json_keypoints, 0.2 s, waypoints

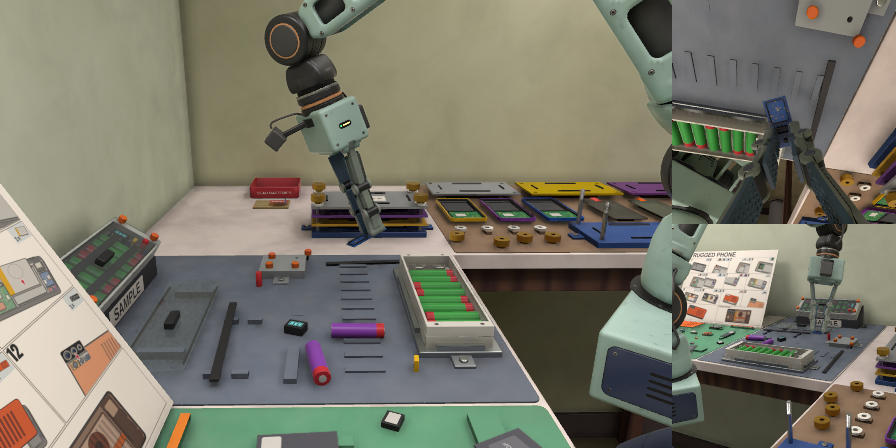R 448 96 914, -28 -25 -93, 89 -42 -16, 14. Base. Camera -9 705 1146, 62 -72 -30, -76 -65 0
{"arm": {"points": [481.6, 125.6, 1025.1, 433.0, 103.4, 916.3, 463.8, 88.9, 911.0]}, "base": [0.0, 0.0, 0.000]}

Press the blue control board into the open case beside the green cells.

{"arm": {"points": [444.4, 110.0, 1023.2, 392.2, 82.1, 917.9, 414.2, 64.6, 915.4]}, "base": [-0.1, 0.0, 0.000]}
